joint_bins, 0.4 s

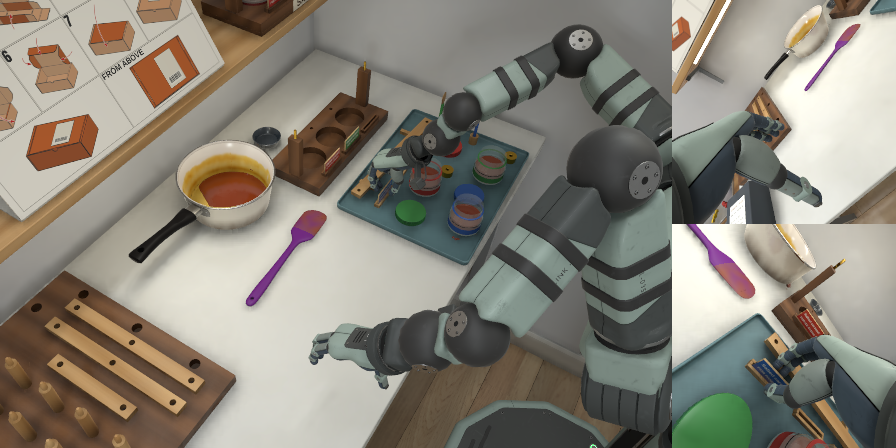R joints 112 26 56 95 51 16 -23, 584 -136 32, -1 0 -100, 100 2 -1, 18, tips 12 24 105, 20 54 105, 5 54 106, -8 34 55. L joints 157 -15 -56 135 -53 -3 -24, 401 327 171, 1 1 -100, -100 1 -1, 81, tips 13 10 103, 18 -89 104, 3 -90 105, -11 -90 102. Torso joints 697. Base. Camera 222 718 971, 32 -57 -76, -85 -52 3

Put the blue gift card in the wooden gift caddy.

128 128 128 128 128 128 128 47 128 131 128 128 126 128 128 125 127 128 128 128 128 128 128 128 128 128 128 255 128 128 128 128 128 128 128 128 128 128 128 128 128 128 128 128
